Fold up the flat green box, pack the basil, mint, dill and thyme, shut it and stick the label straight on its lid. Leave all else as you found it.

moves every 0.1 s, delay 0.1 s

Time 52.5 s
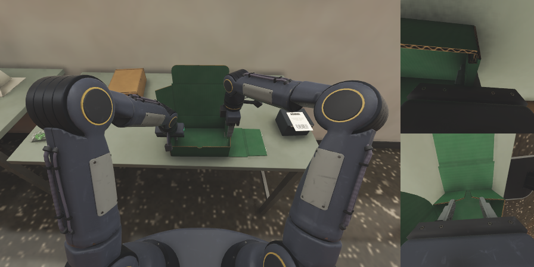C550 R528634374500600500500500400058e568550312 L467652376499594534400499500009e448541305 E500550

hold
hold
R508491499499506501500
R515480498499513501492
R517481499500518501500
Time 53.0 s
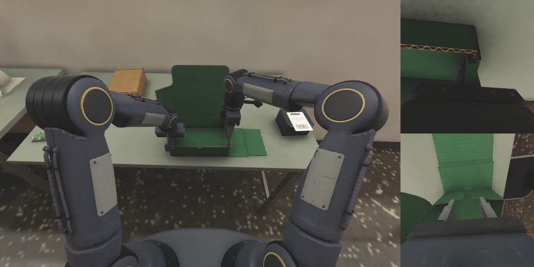C550 R528634374500600500500500400058e569549312 L467652376500594534400500500009e448541305 E500550

R513491500499518501500 L500519499
R511498500499518501500 L495519499
R511498500499518501500 L490519499
R512499498499517500500 L484519500
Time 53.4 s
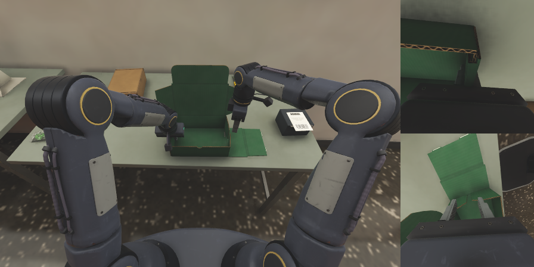C550 R534628373498600499475499403050e570547308 L467652375500594533400500500009e447541305 E500550

R513501499499518500500 L480519500
R512502499499518501500 L484519500
R512502500499517501500 L492519499
R512502500499517500500
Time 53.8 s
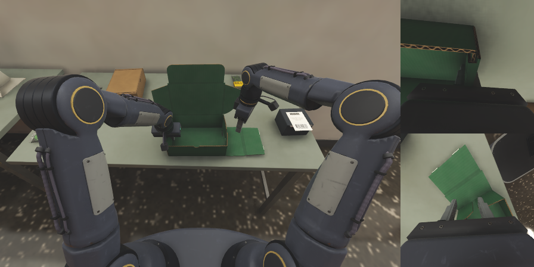C550 R540628373497600498448497415050e571545306 L464652376501594533400501500009e444541305 E500550

R512503500499517500500
R510504500499517501500
R510505500500517501500
R510505500500518500500
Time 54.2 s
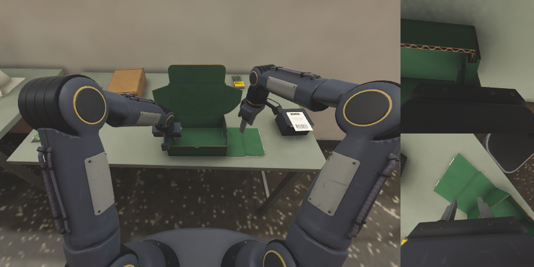C550 R546630373495600498428495430050e573545305 L465652376501594533400501500009e444541305 E500550

R510505500499518500500
R510505501499517501500
R511506501499518501500
R510506501499517501500e506502500
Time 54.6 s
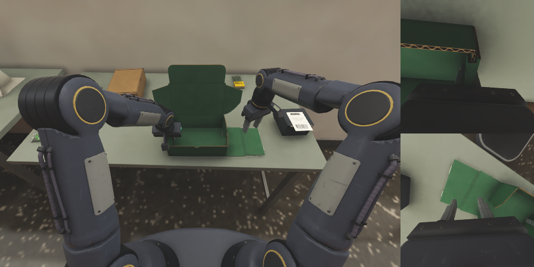C550 R550632373494600498415494448050e574545304 L465652376501594533400501500009e444541305 E500550

R510506501499517500500
R509506501499517500500
R508505501500517501500
R507506501500518501500
